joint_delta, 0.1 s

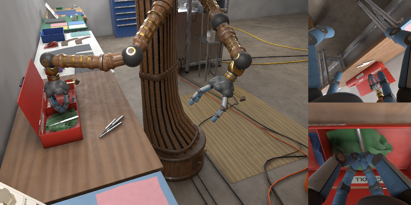R joints 91 50 72 73 -47 -93 -69, -330 -793 939, 0 0 -100, 4 -100 0, 5, tips 0 -12 180, 11 0 181, 0 12 181, -11 0 181. L joints -49 60 -34 27 65 -75 -170, 406 -547 990, -44 -39 -81, 69 -72 -2, 160, tips 0 89 179, 90 0 179, 0 -90 179, -90 0 179. Torso joints 530. Base. Camera 643 -1505 1599, -41 76 -51, 89 46 -3

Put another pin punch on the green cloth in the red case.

R493502497516500490498496t500503498i498500498m500497497r502500498 L500500500500500500500499t500500500i501500499m500501500r500500499 B500500500
